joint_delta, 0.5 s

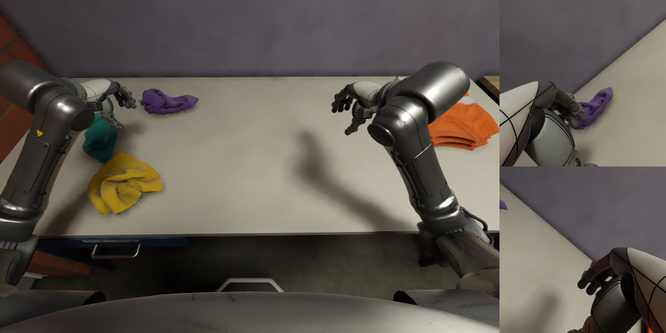R joints 24 36 -13 140 29 -101 36, 558 -254 1043, 17 3 -98, 97 15 17, 59, tips 12 13 134, 25 89 135, 6 89 135, -11 89 131. L joints 18 45 -3 128 37 -87 28, 600 366 1021, 17 -2 -98, -98 10 -17, 60, tips 12 -13 134, 25 -89 135, 7 -89 135, -11 -89 131. Torso joints 750. Base. Head 0 55. Camera 126 3 1438, 57 0 -82, 0 -100 0

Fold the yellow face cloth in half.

R499500501500501501499499t500500500i500499500m500501500r500500500 L501500499500499499500501t500500500i500500500m499499500r500500500 B489585505
